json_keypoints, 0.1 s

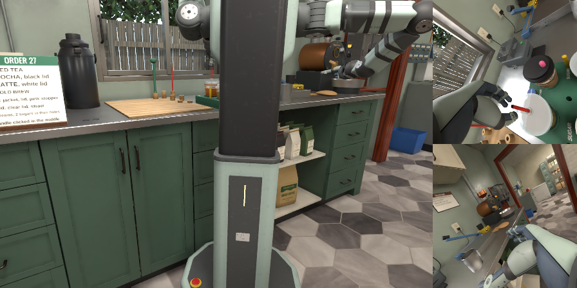R 416 -378 1091, 76 63 -18, 64 -77 0, 81, tips 13 -16 101, 18 94 102, 3 95 103, -11 95 99. L 531 207 1122, -1 3 -100, -99 -10 1, 18, tips 12 -24 104, 20 -55 105, 5 -54 105, -9 -34 55. Base. Camera -902 2 1131, 95 12 -30, 12 -99 1
{"right": {"points": [325.3, -453.2, 1112.6, 384.5, -339.3, 1091.3, 448.5, -417.0, 1091.4], "thumb": [12.6, -15.7, 100.7], "index": [17.9, 94.3, 101.7], "middle": [3.4, 94.9, 102.8], "ring": [-10.6, 95.2, 99.3]}, "left": {"points": [533.1, 203.8, 1242.4, 512.5, 205.5, 1122.6, 550.3, 209.3, 1122.2], "thumb": [12.4, -24.1, 104.2], "index": [19.8, -54.9, 105.1], "middle": [5.3, -54.4, 104.9], "ring": [-8.8, -34.0, 55.4]}, "base": [0.0, 0.0, 0.000]}

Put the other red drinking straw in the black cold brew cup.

{"right": {"points": [325.3, -453.4, 1112.6, 384.5, -339.6, 1091.2, 448.4, -417.1, 1091.4], "thumb": [13.1, -15.3, 101.0], "index": [18.0, 94.9, 100.9], "middle": [3.4, 94.9, 102.7], "ring": [-10.5, 95.2, 99.2]}, "left": {"points": [532.4, 204.0, 1250.0, 511.7, 205.7, 1130.3, 549.4, 209.5, 1129.9], "thumb": [12.4, -24.8, 104.2], "index": [19.8, -55.4, 105.0], "middle": [5.3, -55.3, 104.6], "ring": [-8.8, -34.0, 54.9]}}
